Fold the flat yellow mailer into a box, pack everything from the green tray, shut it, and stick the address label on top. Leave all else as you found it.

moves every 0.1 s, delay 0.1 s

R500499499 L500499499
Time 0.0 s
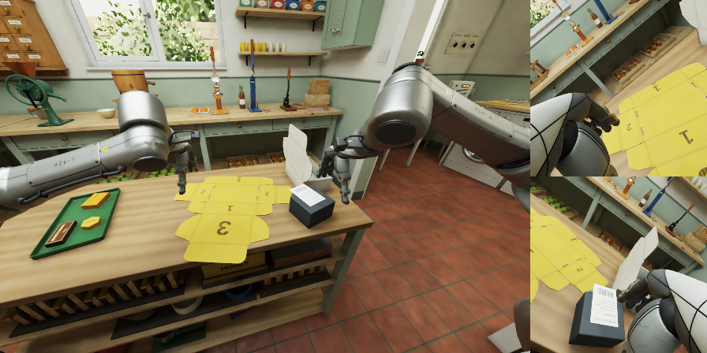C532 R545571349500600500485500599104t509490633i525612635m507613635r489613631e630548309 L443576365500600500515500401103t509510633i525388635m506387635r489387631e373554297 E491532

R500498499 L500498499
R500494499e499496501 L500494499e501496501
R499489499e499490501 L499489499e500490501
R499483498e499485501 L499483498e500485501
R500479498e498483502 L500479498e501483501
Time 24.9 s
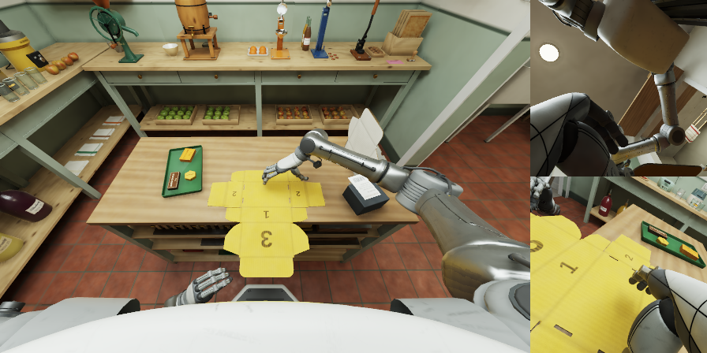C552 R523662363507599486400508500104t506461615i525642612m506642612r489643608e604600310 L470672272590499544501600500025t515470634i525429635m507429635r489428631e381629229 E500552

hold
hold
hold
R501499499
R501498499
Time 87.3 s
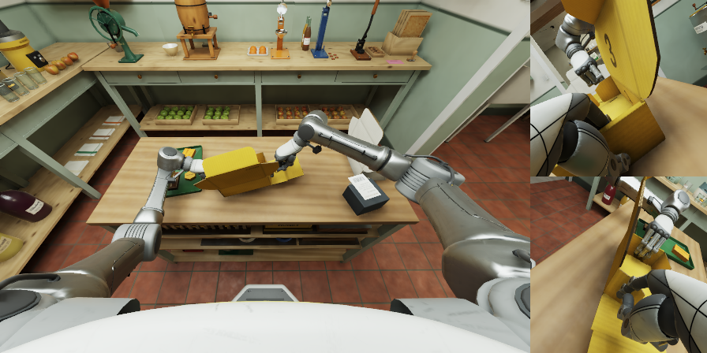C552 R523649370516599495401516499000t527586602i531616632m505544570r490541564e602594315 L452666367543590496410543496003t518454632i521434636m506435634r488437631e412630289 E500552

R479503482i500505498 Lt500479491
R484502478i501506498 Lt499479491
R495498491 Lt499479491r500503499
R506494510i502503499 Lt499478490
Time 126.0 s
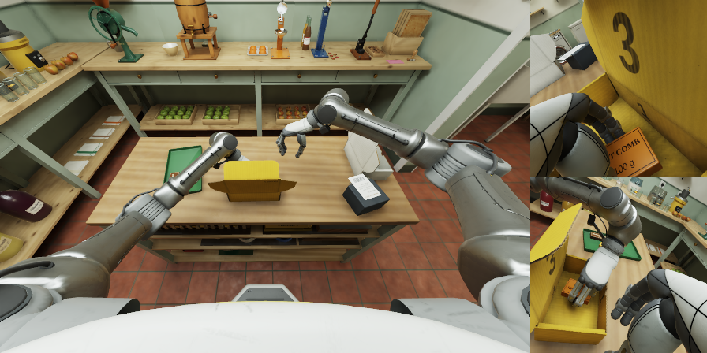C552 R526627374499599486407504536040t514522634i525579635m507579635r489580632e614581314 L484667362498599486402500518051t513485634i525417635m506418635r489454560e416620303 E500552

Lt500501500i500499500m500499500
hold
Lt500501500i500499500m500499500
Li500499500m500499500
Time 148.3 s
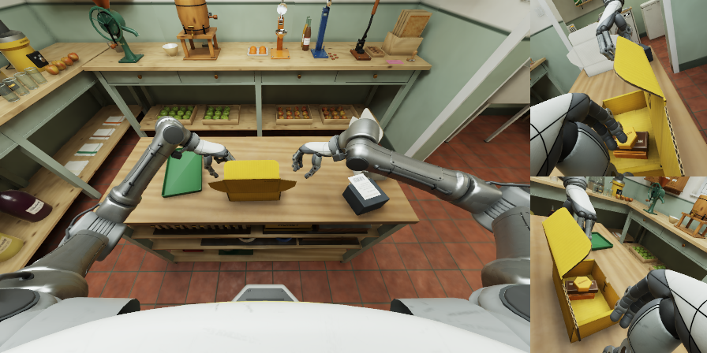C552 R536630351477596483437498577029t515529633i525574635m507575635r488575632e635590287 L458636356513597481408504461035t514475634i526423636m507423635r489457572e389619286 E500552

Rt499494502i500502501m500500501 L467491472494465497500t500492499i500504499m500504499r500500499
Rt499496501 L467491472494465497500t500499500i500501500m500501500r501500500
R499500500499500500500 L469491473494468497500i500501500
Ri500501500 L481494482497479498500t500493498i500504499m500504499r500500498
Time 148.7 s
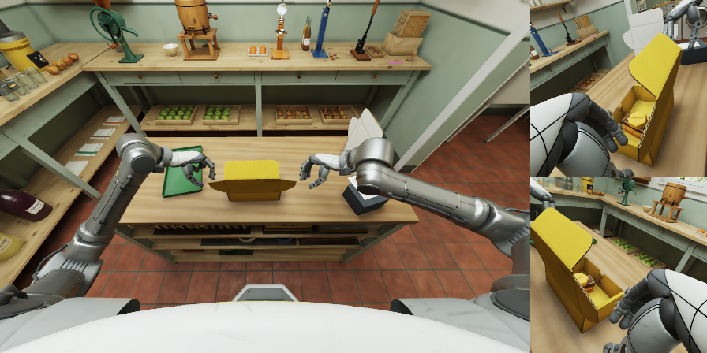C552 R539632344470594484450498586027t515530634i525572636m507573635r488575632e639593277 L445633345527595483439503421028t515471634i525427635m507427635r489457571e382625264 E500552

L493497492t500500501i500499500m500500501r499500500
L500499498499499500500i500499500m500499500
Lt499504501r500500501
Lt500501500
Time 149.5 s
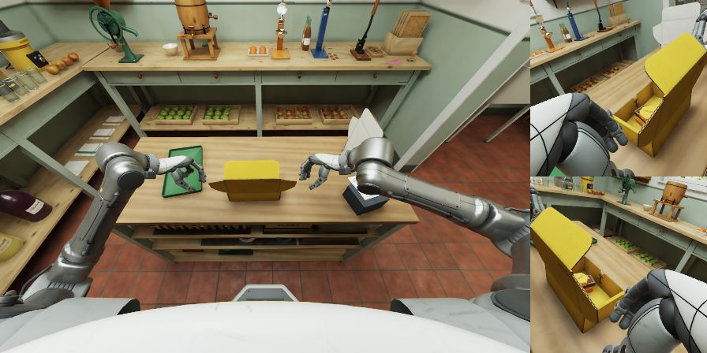C552 R539632344469594484450499587029t515528634i525573636m507573636r488575632e639593277 L441631341532594485455501411029t515472634i526427635m507426635r489457571e381627256 E500552

hold
hold
R491499498 L509499499
R482499498 L518499500
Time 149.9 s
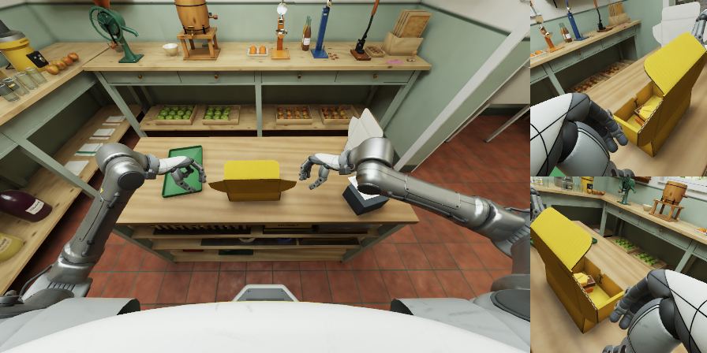C552 R539631344470594484450499587029t515528634i525573636m507573636r488575632e639593277 L441631341532594485455501411029t515472634i526427635m507426635r489457571e381627256 E500552

R478499498 L522499501e514508512
R478499499t500503500i500498500m500498500r500497500 L521499501t500498500i500501500m500501500
R478499499t501506500i500494500m500494500r500494500 L522499500t501494500i500504500m500504500
R480499498 L520499500
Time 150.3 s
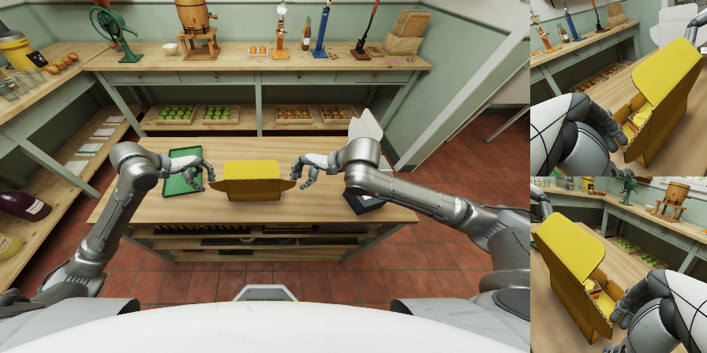C552 R530631343470594484450499586027t515529634i525572636m507573636r488573632e633598282 L450631341532594485455501411028t515471634i526427635m507427635r489457571e386629259 E500552

R487498501t501505500i500494500m500494500r500494500 L513498503500501500500t501495500i500504500m500504500
R495498505499500500500t501505500i500494500m500494500r500494500 L505498505t501496500i500504500m500505500
R498498507i500494500m500494500r500494500 L501498506499501500500t501496500i500504500
R499498507499499500500t501505500i500494500m500494500r500494500 L500498507t501496500i500504500m500505500
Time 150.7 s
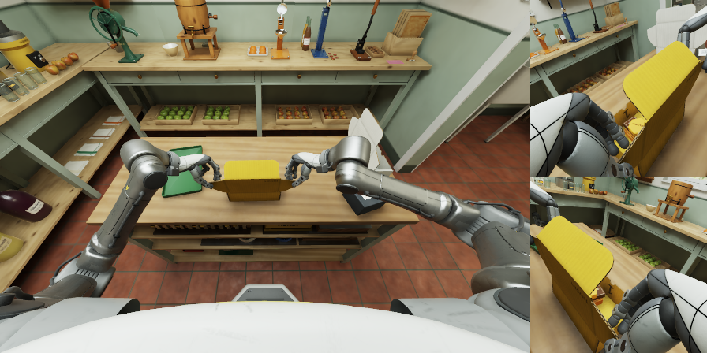C552 R525631345470594483450499587014t516535634i525566636m507566636r488566632e629601287 L455631343531594485454501411017t516465634i526432635m507431635r489457571e388630264 E500552

R499498507499499500500t501505500i500494500m500494500r500494500 L500498507499500499500t501496500i500504500m500505500
R499498507499498501500t500501500i500493500m500494500r500494500 L501499507498502499500t501496500i500504500m500505500
R496499512497493502500t501506498i499495498m500498499r500493499 L503499513497507499500t500501500i500505500m500505500
R494500517496487503500t502520493i498490495m499496497 L505499518497513497500t500501500i500505500m500505500
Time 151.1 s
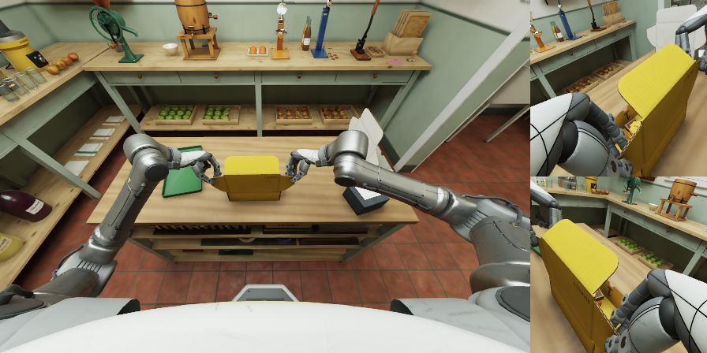C552 R524631348469593480447501585005t516537635i525559637m507557636r488558632e628599289 L455631347532593481452499412007t517462635i526437635m507438635r489457571e389629268 E500552

R493500518497483505500t504533485i497485492m499494495 L506500519498517494500i500505500m500505500
R494500516499481507500t504534484i497482491m499493496 L505500516499519492500t501497499i500501500m500500499e505491524
R493499511500480509500t503530485i496479490 L506499511500520491500t502482495i499504498m500504497r500500499e508493522
R493499508501480511500t503528486 L507500508501520490500t504469488i498509495m499509494r500500497
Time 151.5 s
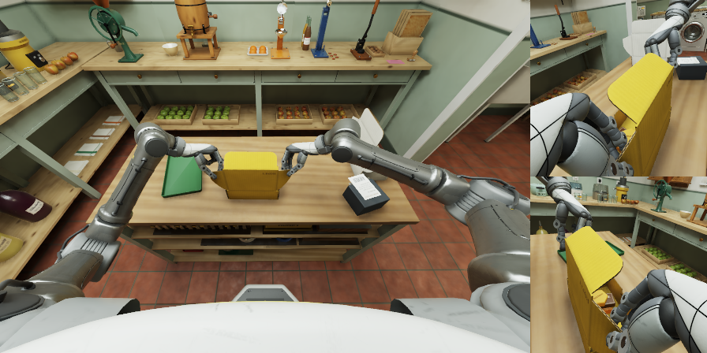C552 R522631355469590469428499569000t517543633i526560636m506555633r488554631e625592297 L457631353533589470431501428007t516466635i526441635m507443635r489457571e389624277 E500552

R492499507501480512500t503528487i494480491m500494497 L508500507502519489500t505462483i497514494m499513493
R491500506501481512500t503528487i493482492m500492497 L509500507502519488500t504469485i496516493r500500497
R490500505501481512500t503528487m500491496 L510500506502519488500t503470486i496517492r500500497
R490501503502481512500t503528487i498484492m500490495 L510501504503519488500t503471486i497516493m497510495r500500497
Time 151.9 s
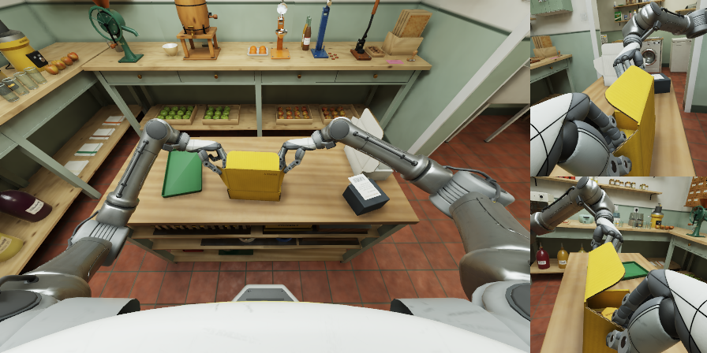C552 R518631358465585461412485546000t517543633i521556635m506557634r488554631e619593303 L461631357537584462415515450000t517458633i525442635m508447632r489457568e393621286 E500552

R489500501503481512500t503529486 L511500502504518488500t503471486i498514493r500500497
R489500499504482512500t502529486 L512500501505518488500t503471486i496514494m499511494r500499497
R488500499504482512500t502529486 L512500500505518488500t503471487m503512493r500499497
R489501498504483512500t501529486i503484493 L512500499505517489500t502472487r500499497
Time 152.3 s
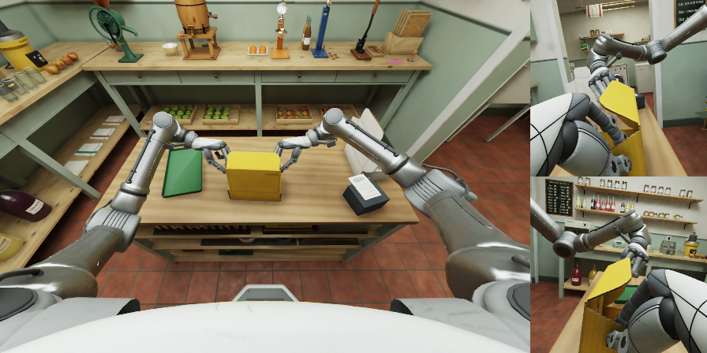C552 R514632359462580455408467520000t517543633i518556634m506557635r488554631e609598308 L465631358541580456409533476000t517458633i525443634m502446633r489456564e399620293 E500552

R491500498503488508500t501529486m499488493 L509500499504512492500t502472487m503513492r500499498
R495500498502495504500t501529487 L505500498502505496500t502472487m499514491
R501499497501506497500t500528487 L500499497500494503500t501472487i499513494m499515490r500498499
R506499497499515492500t500528487 L495498496498485509500t501472487m500516489
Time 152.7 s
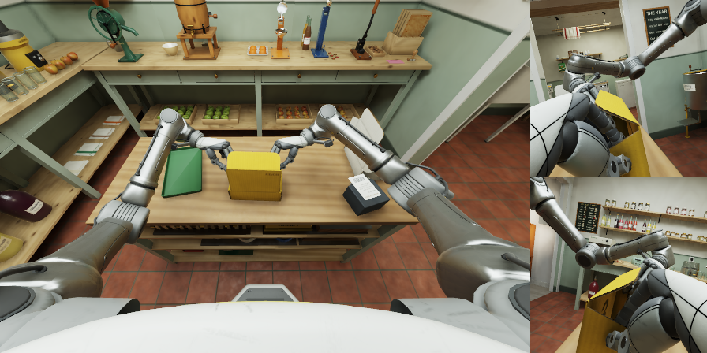C552 R512632359461578452410457504000t517543633i519557635m505558635r488554631e601601311 L467632358542578454410543491000t517458633i523443634m505444634r489455561e404618298 E500552

R508498496498519489500t499528487m501486492 L492498495498481511500t501472487i498512494
R509499496498520488500t499528487 L492498496498480511500t501472487
R509499497498521488500t499528487 L491498497497480511500t501472487i497511495
R509500497498521489500t498528487m502488493 L491498496498480511500t501472487e489507481
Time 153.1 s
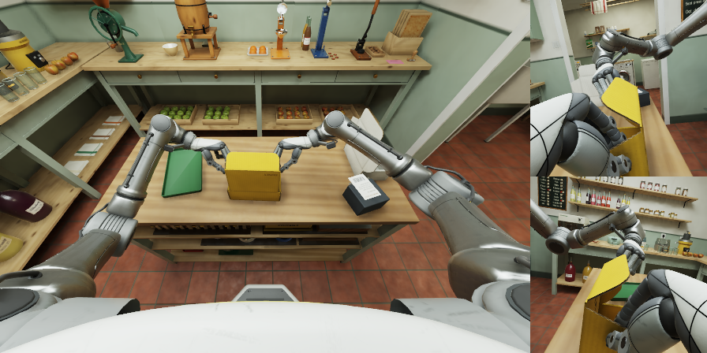C552 R515631359462584461408473530000t517543633i519556634m503557634r488554631e611598306 L464631357540583462410527466000t517458633i525444634m507445634r489453561e397621291 E500552

R510499493501521490500t498528487 L491498493501479510500t500472487
R510498489504521491500t497528487 L492497489504478509500t500473488
R509497487506521492500t497528487 L492496487505479509500t500473488
R508497487506519493500t497521491i502485493m500492495 L492496488505481508500t500479492i497508497m498512493
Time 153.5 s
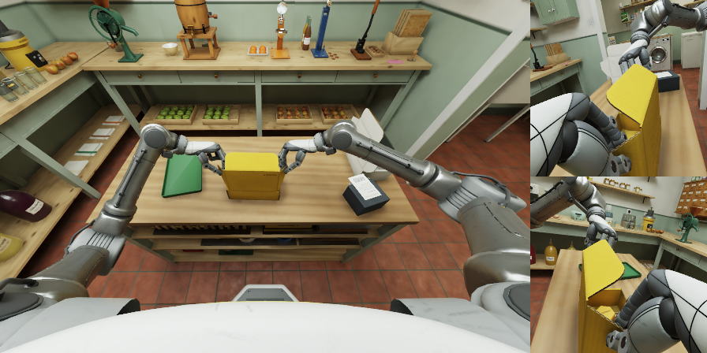C552 R520631357465590474418484555000t517543633i519556634m505556634r488554631e623593299 L460631355537590475421516441000t517458633i526444634m507445633r489453561e392624281 E500552

R505498492504512496500t499507498i502496499m500497499 L495497493503488505500t500493498i499503499m499504498
R502500497501505498500t500499500i501500500m500501501 L498499497501495501500t500500499i501500500m500499500
Ri500501500m500502501r500501500 L499500500500499500500t500500499i501499499
Rm500502500r500502500 Lt500500499m500499500
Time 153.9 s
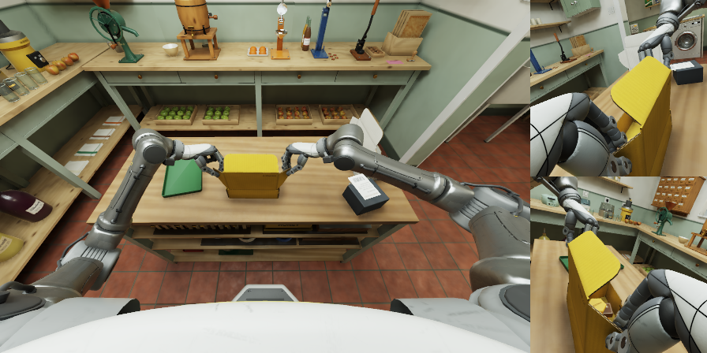C552 R521630355466593483427486566000t517541634i520558635m505556634r488554631e627595294 L458630354535592484430515430000t517460634i526443635m507445634r489453561e390627274 E500552

Rt500500499i499501500m500502500r500502500 Li500499500m500499500
Rt500497500i500503500m500505500r500505500 Lt500502500i500497500m500497500
Rt499492500i501508500m500509501r500509500 Lt499507500i500492500m499490500r500501503
Rt498491501i504510500m501509501r500510500 Lt498510501i500490501m499488501r500501506
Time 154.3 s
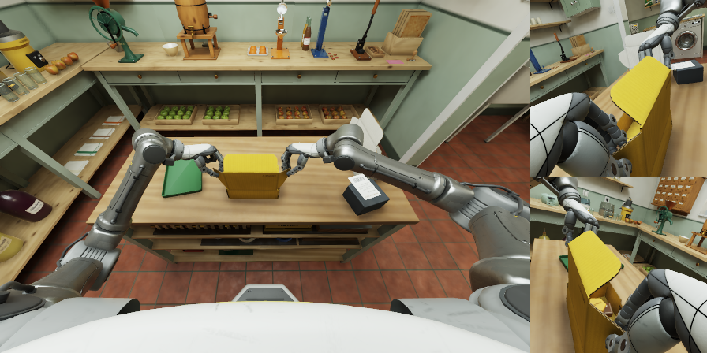C552 R521631355466593483426486566004t517539633i518560635m505560634r488558631e627595294 L458630353535592484430514430004t517461633i526440634m508442634r489453561e390627274 E500552

Rt499494501m501508501r500510500 Lt499506501r500501506
Ri504504501r500507501 Li499496501r500501506
Ri503501500m501502500 Lm500498501r500502505
R501499499499502500500t500499500i502501500m501502500r500503500 L500499499500498500500t500501500i500498500m500498501
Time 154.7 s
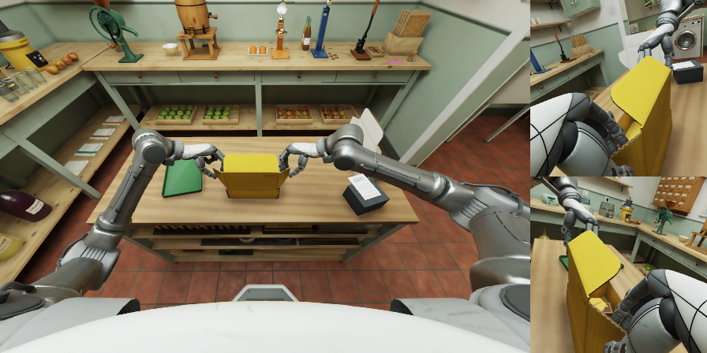C552 R521631355466593483426486566021t515532634i523570635m506569635r488569631e627595294 L458630353535592484430514430021t515469634i526431635m507431635r489455568e390626273 E500552

R505500500496514501500t499496500i501504500m501505500r500505500 L497499500496486499500t499504500i500495500m500495501r500501502
R509501501492527501500t499492500i500508500m500508500r500508500 L494499501491473499500t499508500i500492500m500492500
R510502500490534501500t498490500i500510500m500510500r500510500 L493499501489466499500t498510500i500490500m500490500e516516487
R511502500489536501500t498490500i500510500m500509500r501509500 L492499501489464499500t499509500i500491500m500491500e520517489
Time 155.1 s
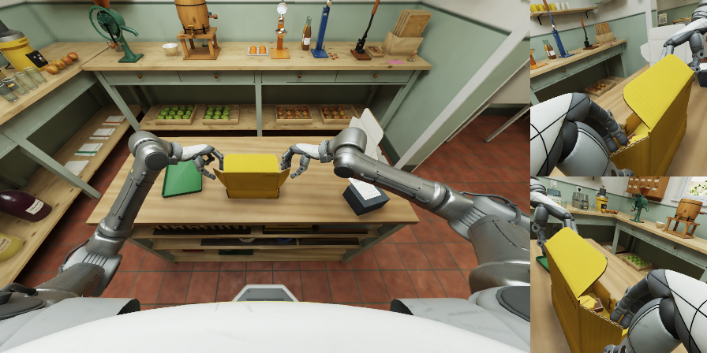C552 R524631356461591484446492584032t515527634i524575635m507575635r488576631e628599290 L456630354540591486450508414033t515474634i526425635m507425635r489457571e391629270 E500552

R512502498489536501500m500506500 L488499498490465499500t499506500i500494500m500494500e519516488
R512501494489535501500r500503500 L484500492489465499500
R511499483489535500500 L483500484489465499500
R509498472489535500500 L487500476489465499500
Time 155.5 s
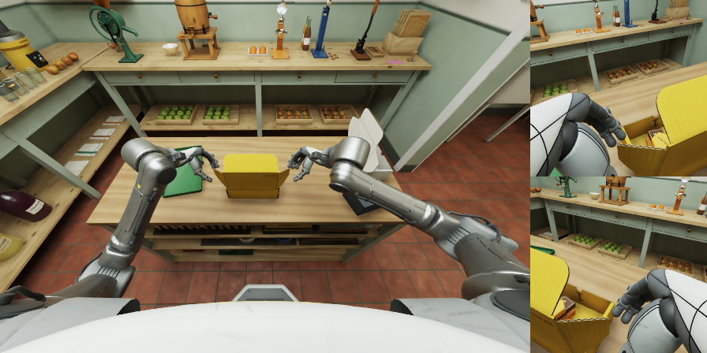C552 R528632354453588491494507600048t513519634i525583635m506583635r489583631e623610283 L451630353547588494499493400048t513481634i526417635m507417635r489457571e398635265 E500552

R500497468489536500500 L500500469489465499500
R492498471489533500500e465526507 L512501467489467499500
R492499482493521500500e474515509 L511500478493479500500
L505500492
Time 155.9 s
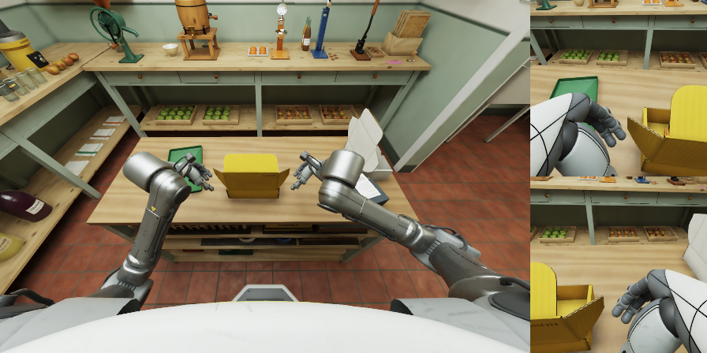C552 R528631344450587502541521589048t513518634i525583635m506583635r488584631e613622281 L452631342550586505545479413048t513482634i526417635m507417635r489457571e409642259 E500552

hold
L500499499499500500500
hold
hold
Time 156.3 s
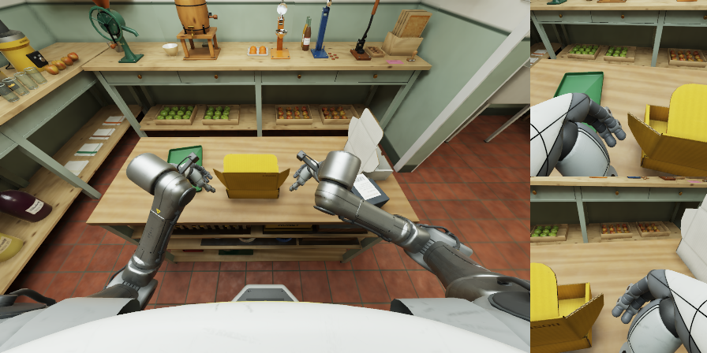C552 R528631343451587502543522587048t513518634i525583635m506583635r488584631e611623282 L452631341549587505548478415048t513482634i526417635m507417635r489457571e412643259 E500552

R494499503499501500500 L504500505
R488499508499503500500t500502500i500499500m500499500r500498500 L508500512499500500500t500498500i500502500m500502500
R486499511499503500500i500498500 L509499515
R486499511499503500500 L508498515499500500500
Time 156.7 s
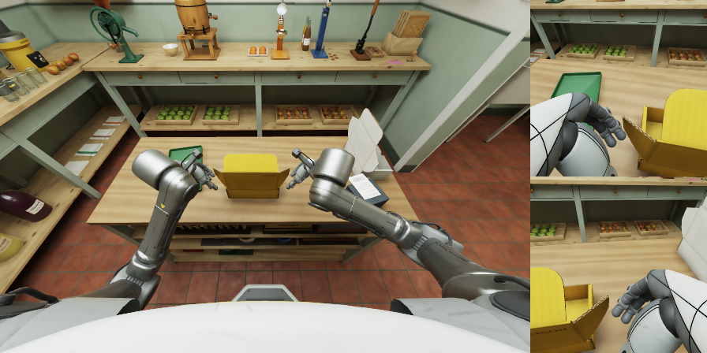C552 R524631345451587502545523586047t513519634i524583635m506583635r488583631e608623285 L454631345549587504548477415047t513481634i526418635m507418635r489457571e413643262 E500552

R486499509498503500500m500499500 L509499513498500500500
R487498509498503501500 L510499512497499499500
R487499510495503502500 L511499513495499498500
R488500512493502502500t500502500i500499500m500499500r500498500 L512500513493498498500t500498500i500501500m500502500
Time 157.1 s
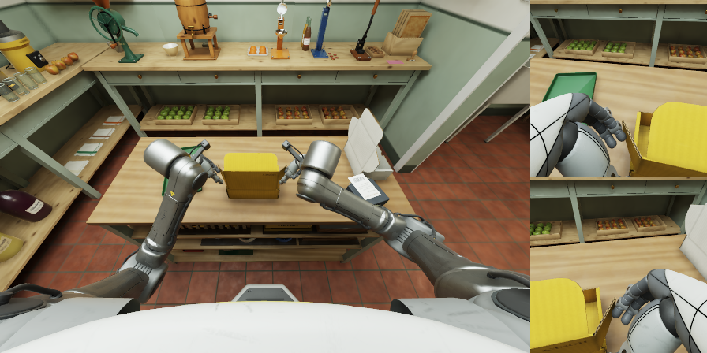C552 R519631350450587501549527583045t514520634i524581635m506582635r488582631e600624290 L458631350550586501548473417044t514480634i525419635m507419635r489457571e417641269 E500552

R488500513492502503500t500503499 L512500513492498498500t500496500i500502500
R489501513493502503500t501509499i500495500m500498500 L511501512493498497500t501490499i500505500m500505499r500500498e505492521
R493503513494502502500t501514497i500492499m500496499 L508503513494498498500t500499500i500501500m500501500r500500501e493490518
R495505513495502502500t501513498i500492499 L504505513495498498500t500502500i501500500m500499500r500500501e486488515
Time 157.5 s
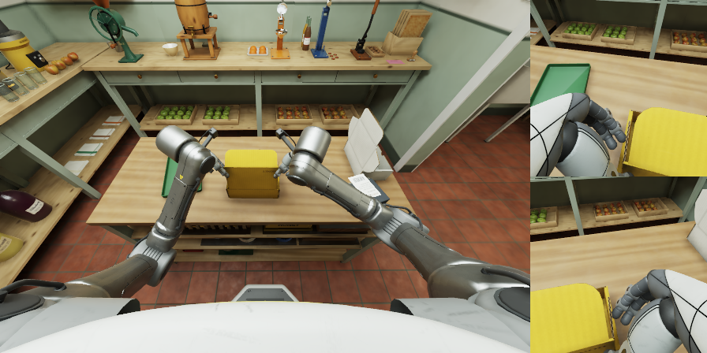C552 R514631355447584493550538578038t515526634i524579635m506580635r488580631e593623295 L463631355553584493549462422035t515474634i525422635m507422635r489457570e421638278 E500552

R497507514496502502500t499494501i501501500m500500501 L503507514496498498500t499505500e485488514
R498509514496502501500t498489502i501504501m500502501 L502508514497498498500e484488512
R499510513499501501500t498487502 L501509513499500499500t500501500e483489509
R499510512502499500500t499496500i500503500 L500510511501501500500e488493504
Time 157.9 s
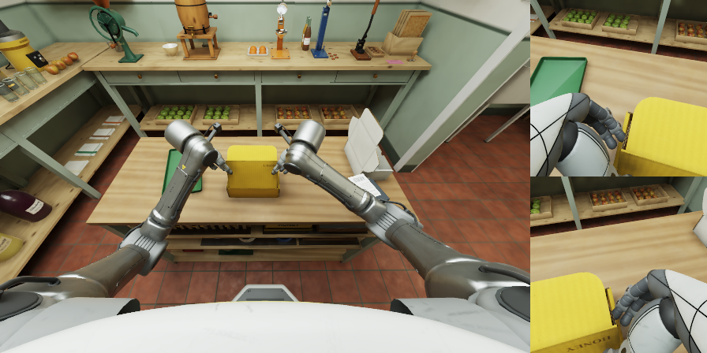C552 R513635361445583489551544574040t514523634i525579636m506579635r488580631e590622298 L464635362555583489550456426041t514478634i526420635m507420635r489457572e415634284 E500552

R500511510t500501500 L501511510503501501500e494498500
R500512509502498500500t500502500i500502500m500501500r500501500 L501513509503502500500t500502500i500498500m500498500
R501514508502497500500t500499500i501503500m500502500r500502500 L500514508502503500500
R501515508501497501500t500499500 L500515507500503499500i500498500
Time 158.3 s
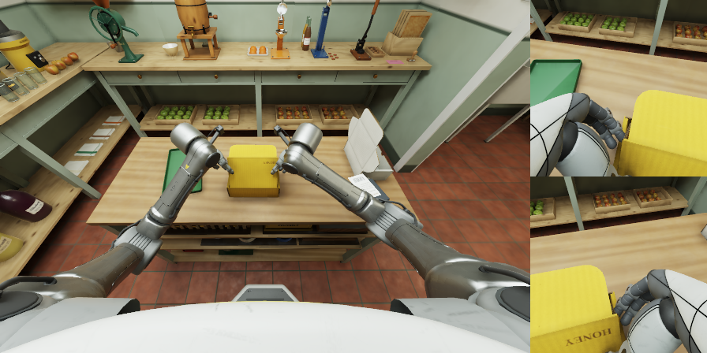C552 R513640366445583489549542576043t514521635i525581636m506580635r488581631e590622298 L464640366555583490548458423043t514479634i526420635m507419635r489457572e411632284 E500552

R502515508497498503500t500498500i501503500m500502500r500503500 L499515507497502497500t500502500i500497500m500498500
R503514506494499504500t500499499i500502500m500502500r500502500 L498514506494501496500
R503509503495500503500 L498508504i501497500
R501504501 L499502501498500499500
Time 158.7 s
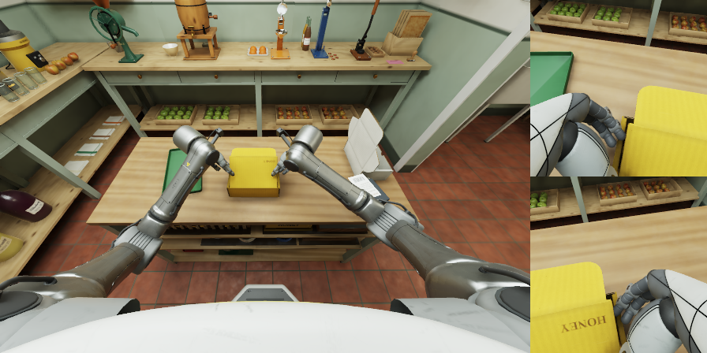C552 R513646369443581484546547576050t513517634i525584635m506582635r488583631e591623298 L464646369557581484545453424049t513482634i525417635m507417635r489457572e411632285 E500552

Re502497502
Rt500504500i500498500m500499500r500497500 Li500501500
Rt501509500i500495500m500498500r500495500 Lt500498500
Rt501509500
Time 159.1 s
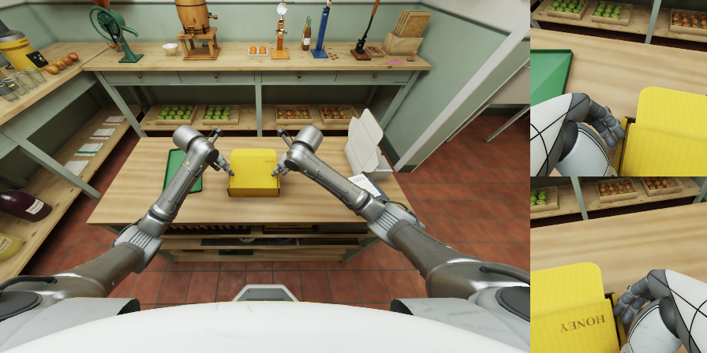C552 R513647369442580483545549575051t513517634i525585635m506583635r488583631e591622298 L463647369558580483545451425050t513483634i526415635m507417635r489457572e412632285 E500552

Rt501508499m500498499r500497500 Lt500498500i500501500m500501500
Rt500507499 L501500500t500494500i500503500m500503500r500500499
Rt500507499m500499500 Lt500492499i500504500m500504499r500500497
Rt500505499m500499500r500498500 Lt500492499
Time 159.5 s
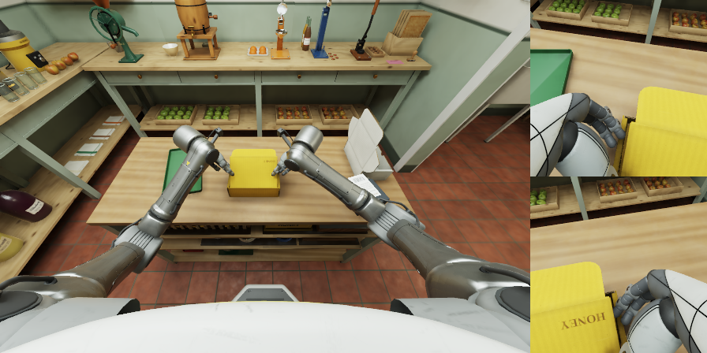C552 R513647369442580483545549575045t514520634i525582636m506580634r488578631e591622298 L464647370558580483545451425047t513481634i526416635m507419635r489457571e412632285 E500552

Rt500503500 Lt500494499i500504500m500502500r500500497
Rt500502500i500499499 Lt500496499r500500497
Rt500501500 Lt500497500i500502500
Rt500501500m500501501 Lt500498500m500499500r500499498
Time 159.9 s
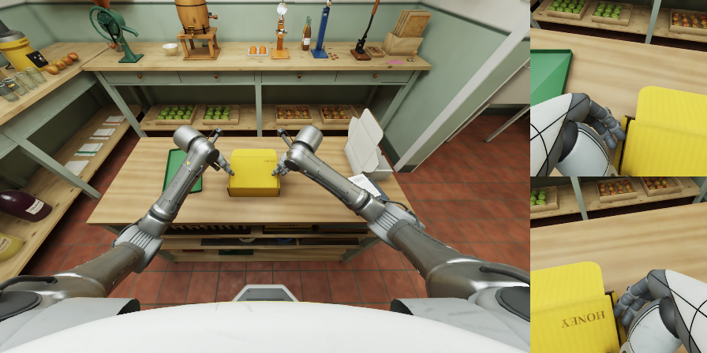C552 R513647369442580483545549575044t514520634i525582635m506579635r488576631e591622298 L464647369558580483545451425043t514479634i526418636m507421635r489457567e412632285 E500552

L497494491507503503500t499500500i500499500m500497500r500499500
Rt499500500i500500501 L491483476518507507500t499507500i500493500m500491500r500500502
R500499498 L492478467525511509500t497515500i500487500m500484500r500501505
L498483467527512510500t497517500i500486500m500484500r500501505
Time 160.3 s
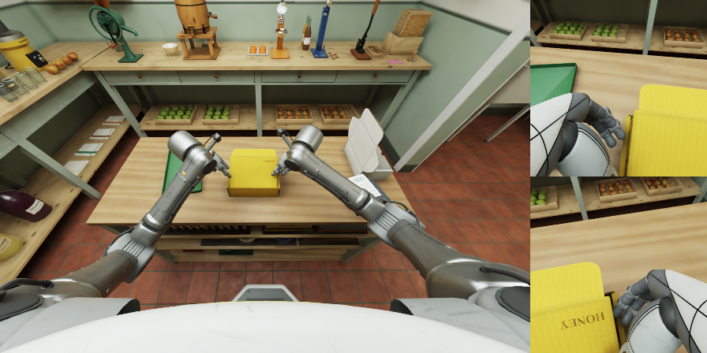C552 R513647369442580483545549575046t513519634i525582635m506581636r488576631e591622297 L461643364551586493542468415051t513482634i526414636m507415635r489456567e408633279 E500552

L506491473528512510500t498511500
L512497478528512510500
L520501483528513509500
L528505489528513509500
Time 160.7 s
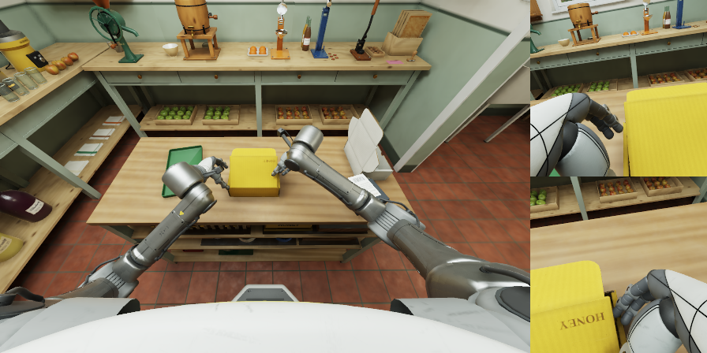C552 R514647369442580483545549575047t513518634i525582636m506581636r488576631e591622298 L463639355539590521528510405078t511496634i526402636m507402635r489457571e400637262 E500552

L534509495529512510500e512513468
L538512499529512510500e518513472
L540513500529512509500e524514473
L540513500529512509500
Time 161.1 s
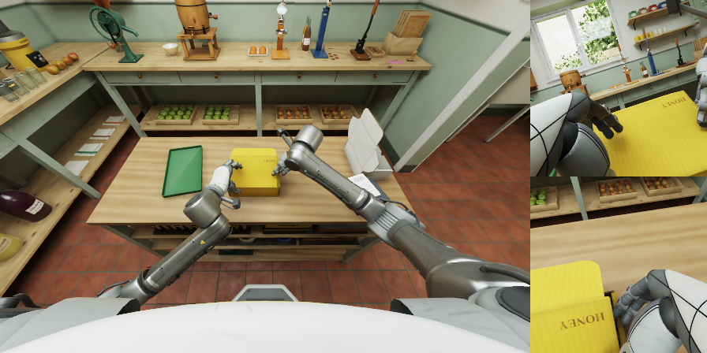C552 R514647369442580483545549575047t513518634i525582636m506581636r488576631e591622298 L475642355532582547509547412078t511496634i526402636m507402635r489457572e404642248 E500552

L532512500523511507500
L517510501514507503500
R504490498501496500500t501509499i500496499m500498499 L505507503507503499500
R512472496502490500500t501509499 L500506504505502498500
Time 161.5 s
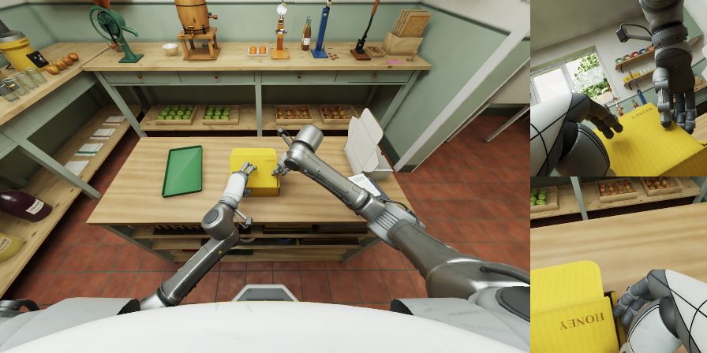C552 R514646369442580483545549575047t513518634i525582636m506581636r488576631e591622298 L487646356533566567492573432078t511496634i526402636m507402635r489457572e416647238 E500552

R516459496502484500500t501509499i500496499m500498499r500499500 L499504503503502498500
R515457499502481500500t500506500i500496500m500497500r500498500 L500503501501501499500
R504464508502478501500t499497501i500502501m500501501r500499500
R497479511502484501500t500498501i500499501m500498501r500499500
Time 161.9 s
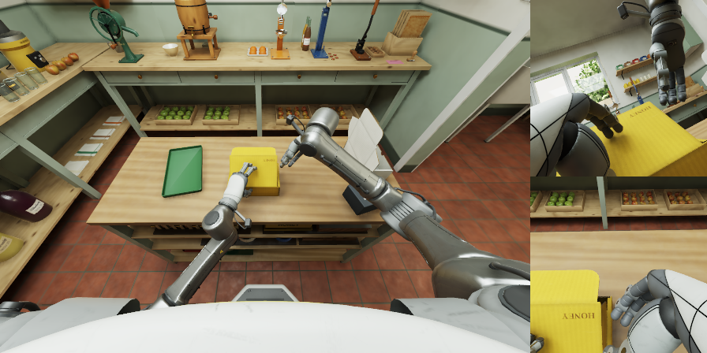C552 R519633368446581475530546584034t515528633i525578635m506578635r488575631e598615302 L488647357535563569492576435078t511496634i526402636m507401635r489457572e422649234 E500552

Ri500499500m500499500 L499501500m500501501
Rt501514497i499491498m500496499 Lt500501500i500499500
Rt500501500i500497500m500498500 Lt500497500i500501500m500503500r500500499
R498497502500497500500t500504500i500498500m500498500 L500499499500500500500t500492500i500503500m499505500r500500497
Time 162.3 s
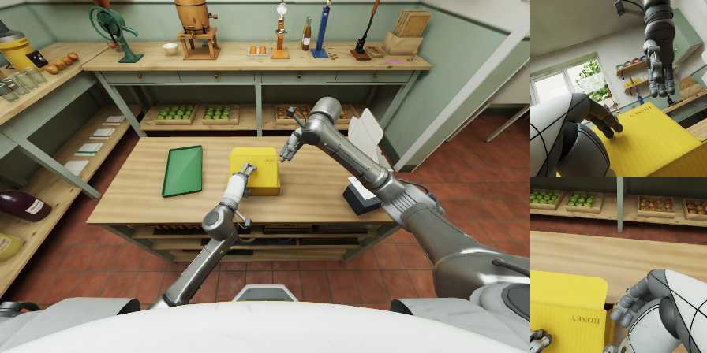C552 R519628371450581468517545588026t516532633i524573635m506576635r488574631e599611306 L488647357535563569492576435079t511497634i526402636m507401636r489457572e423649234 E500552

R490492513501488500500t500511497i500493499m500495499 Lt500490500i500505500m500506499
R488491515502487500500t499498500i501500500m501500500 L500500499t500503500i500499500m500499500r500500501
R493494508502493500500t499494501m500500501 Lm500497500
Ri500505501 Lt499507500m500496501
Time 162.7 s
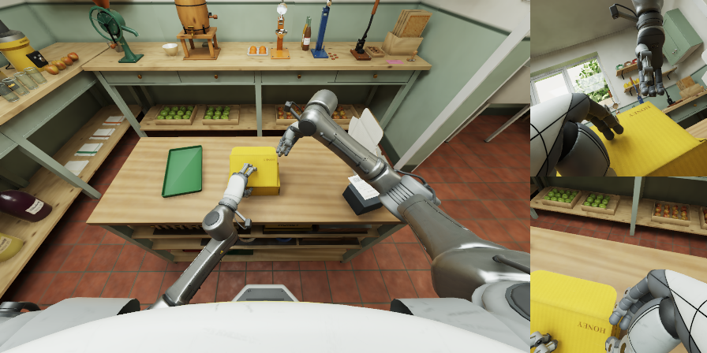C552 R516625375454581463505544590021t516535632i525570635m507573635r488574631e596607310 L488648357535563569492576435072t511493634i526404636m507404635r489457570e423649233 E500552

Lt500502500m499497501
L500499499
hold
R498499501500499500500 Lm500499500
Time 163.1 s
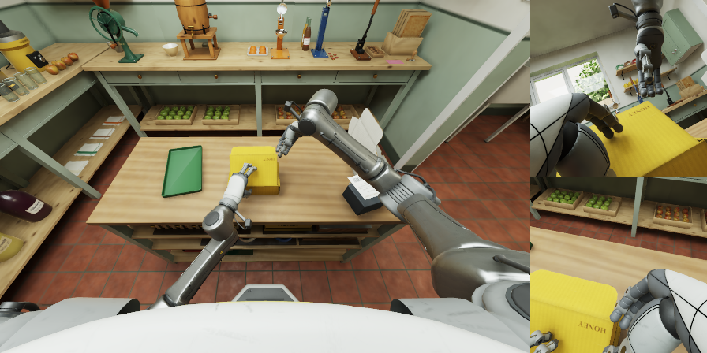C552 R516625375454581464505543590030t515528634i525574635m506574636r488574631e596606311 L488648357535563569492576435079t511497634i526402636m507401636r489457571e423649233 E500552

R496498503500497500500 L499500500
R491494511501491500500
R482487525503479500500 Lm500500499
R472488532504471501500
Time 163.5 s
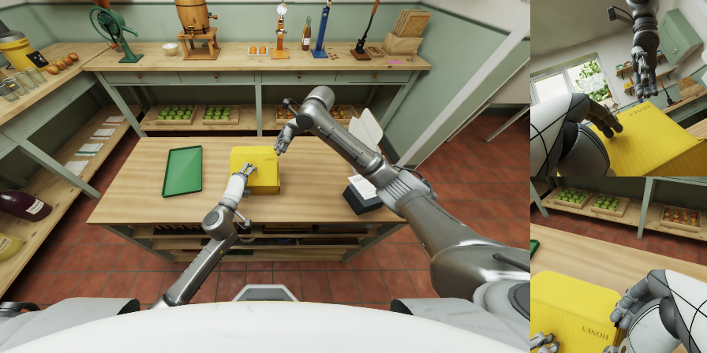C552 R513624379458581460496543590030t515528634i524574635m506574636r488574631e594604313 L487648357535563569492576435079t511497634i526402636m507400636r489457571e423649234 E500552

R465498528505468501500 Lm500501500
R461510520505467501500
R459516515505467501500 Lm499502501
R458520513505467501500 Lm499502500
